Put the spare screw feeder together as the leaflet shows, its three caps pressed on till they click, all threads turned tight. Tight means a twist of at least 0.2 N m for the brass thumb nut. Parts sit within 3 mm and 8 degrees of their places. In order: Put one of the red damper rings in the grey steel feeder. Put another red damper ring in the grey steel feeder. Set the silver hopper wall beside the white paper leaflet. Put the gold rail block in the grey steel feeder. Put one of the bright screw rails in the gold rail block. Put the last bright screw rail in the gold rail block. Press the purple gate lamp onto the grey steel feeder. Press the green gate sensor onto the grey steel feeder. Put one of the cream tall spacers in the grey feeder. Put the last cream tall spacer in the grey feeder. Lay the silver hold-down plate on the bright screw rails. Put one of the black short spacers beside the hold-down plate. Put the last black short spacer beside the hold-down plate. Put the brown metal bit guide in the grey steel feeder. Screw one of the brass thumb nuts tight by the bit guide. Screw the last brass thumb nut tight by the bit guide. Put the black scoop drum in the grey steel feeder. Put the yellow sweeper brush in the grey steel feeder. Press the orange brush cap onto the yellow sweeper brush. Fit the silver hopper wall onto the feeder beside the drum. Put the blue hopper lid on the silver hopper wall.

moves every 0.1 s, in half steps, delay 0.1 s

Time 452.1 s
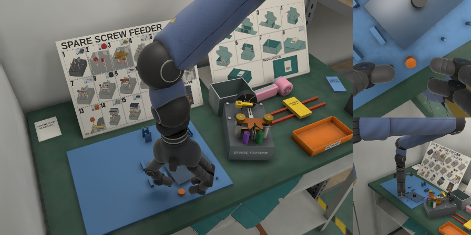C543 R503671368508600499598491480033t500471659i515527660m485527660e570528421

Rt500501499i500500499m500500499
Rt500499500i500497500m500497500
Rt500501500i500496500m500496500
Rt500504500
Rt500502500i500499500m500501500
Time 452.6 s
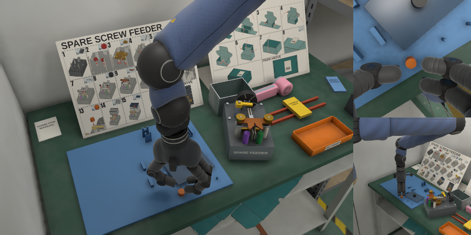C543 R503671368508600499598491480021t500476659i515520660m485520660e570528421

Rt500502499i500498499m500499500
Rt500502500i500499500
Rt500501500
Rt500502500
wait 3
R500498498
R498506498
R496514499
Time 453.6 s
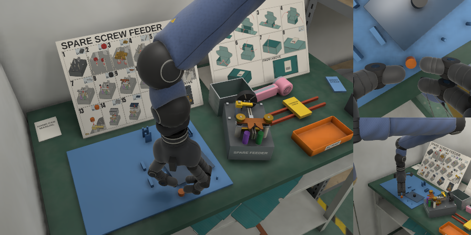C543 R503671368508600499598491480017t500480658i515519660m485519660e570529421

R496522501
R498524500
R499524496
R499520496500500502500
R500514498
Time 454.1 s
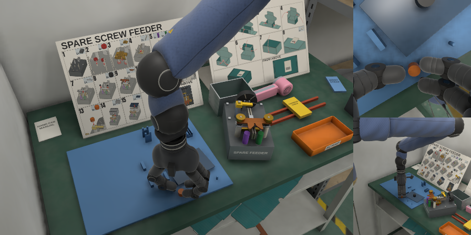C543 R502678368509600499598491480017t500480658i515519660m485519660e569533420

R500510498
hold
hold
R501500496t500503501i500496500m500496500
Ri500495500m500495500
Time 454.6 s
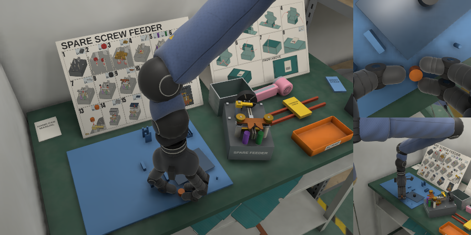C543 R502680368508600499598492479016t500480658i515518660m485519660e569534420

Rt500504501i500495500
R503502496t500504500i500495500m500495500
Rt500500501i500495500m500495500e498498500
Rt500499500i500499500m500501500
Rt500501499i500499499m500500499
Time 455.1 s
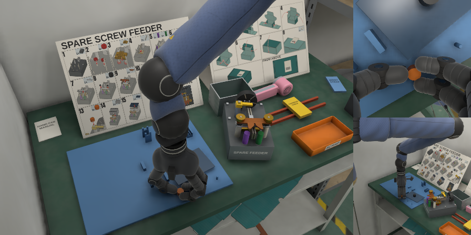C543 R502680368508600499598492480007t500483658i515512661m485512660e569533420

R501502496t500503498i500498498m500499498
Rt500504499
Rm500497499
Rm500498500
Ri500497499
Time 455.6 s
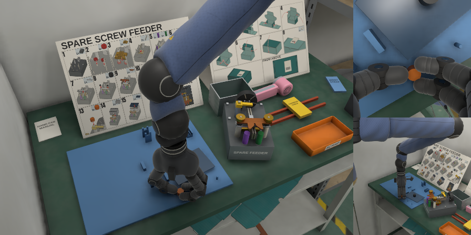C543 R502680368508600499598492480006t500484657i515512660m485512659e569534420

hold
Rm500498499
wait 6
R501488496
R501474496
R502456498
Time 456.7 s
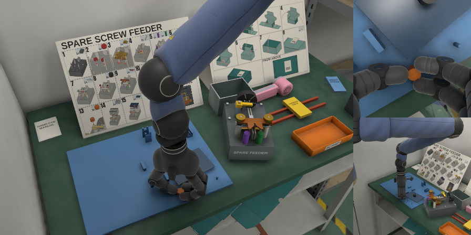C543 R502678368508600499598492480006t500484658i515512660m485512659e569532420

R502444498
R502430498
R500418502500498498500
R507410507500492498500e520436513
R514404514500488500500e526428513
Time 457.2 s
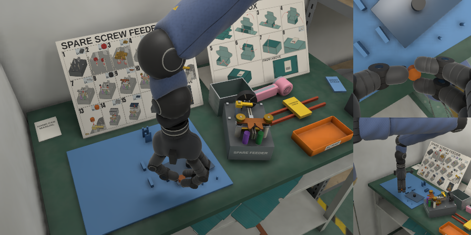C543 R503660369508600499598492481006t500484658i515512660m485512659e573519423

R522406527500486498500
R532416542500486498500
R542430557500484498500
R551448566500484498500
R556466573500486498500e591470514
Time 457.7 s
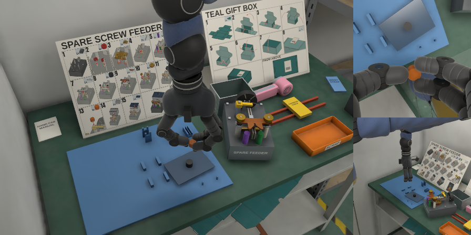C543 R512638380508600500600492495006t500484658i515512660m485512659e591503428

R557480577500486500500e588478508
R557488579500486500500e585486505
R561494577500484498500e583494503
R559496579502484500500e577494500
R559500579502486500500
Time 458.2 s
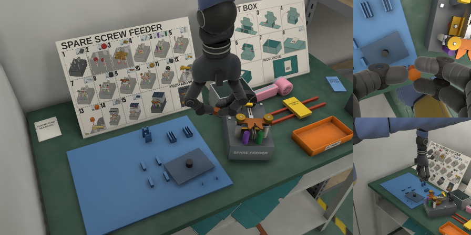C543 R528634403508600501599492510006t500484658i515512660m485512659e615498429

R559504579502488500500
R559506577502490500500
R554514569e556502495
R542522559502498500500e536508495
R523534533
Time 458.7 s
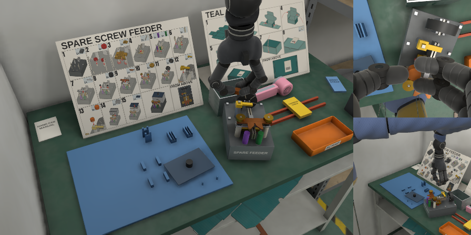C543 R544637424508600502598492518006t500484658i515512660m485512659e631499428

R509544509
R500538500
R499528496
R501512496e502522500
R501502496500500500500e504516499
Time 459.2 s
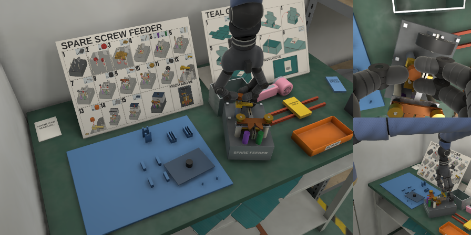C543 R546648428508600502598492519006t500484658i515512660m485512659e631505428

Re502508500
hold
hold
hold
hold
hold
